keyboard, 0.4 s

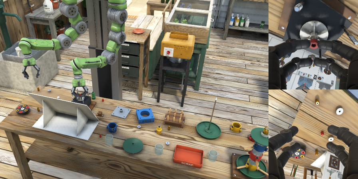R -774 1101 1710, 5 99 -16, 96 0 29, 54, tips 18 -35 146, 18 35 147, -18 35 146, -18 -35 146. L -379 1160 1528, 2 98 -18, 98 2 20, 11, tips 18 14 131, 18 -13 131, -18 -8 129, -18 9 130. Base. Camera 1270, 1 58 81, 100 -1 0

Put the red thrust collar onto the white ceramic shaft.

L> f9 x11
